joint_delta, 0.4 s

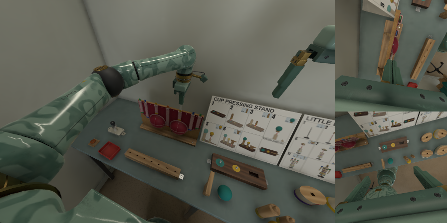R joints 136 37 -103 95 -100 124 -166, 432 -182 499, 0 0 -100, 0 -100 0, 110. L joints 95 20 -83 66 126 -118 -5, 582 137 294, 1 0 -100, -100 0 -1, 1. Torso joints 373. Base. Head 22 42. Camera 132 31 637, 69 28 -67, 37 -93 0

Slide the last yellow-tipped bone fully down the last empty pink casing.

L489500501500485510493499 B500500500 E499499
